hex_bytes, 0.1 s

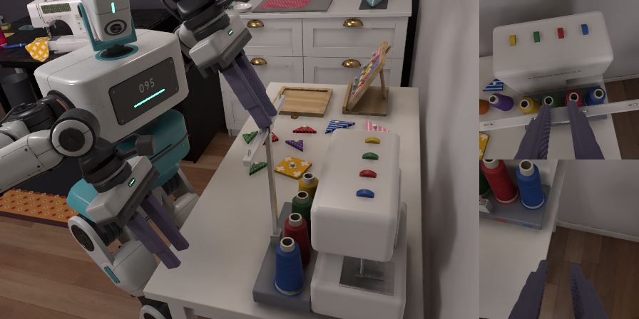R -167 523 503, 41 91 -11, -26 0 -96, 30. L 7 353 644, 43 89 -14, -32 0 -95, 24. Base. Camera 703, -6 56 82, 99 11 0

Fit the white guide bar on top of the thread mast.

800800800800800800C447F47FC81C800800800FFF800800800
